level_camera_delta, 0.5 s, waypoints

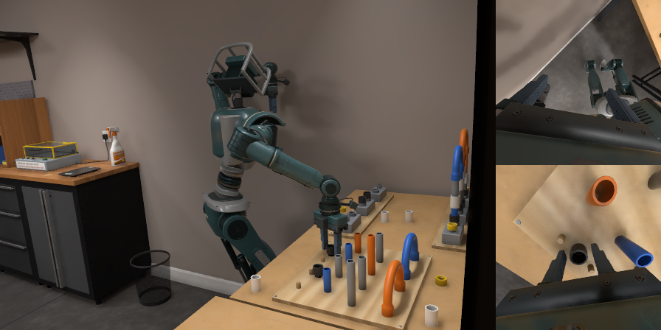R 227 560 1255, -1 100 -1, 52 0 -85, 48. L 116 174 2141, 0 100 -1, 7 -1 -100, 110. Base. Camera 585, -2 21 98, 100 8 0

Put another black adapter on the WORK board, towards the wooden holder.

R500500500500500500456 L500500500 B500500500
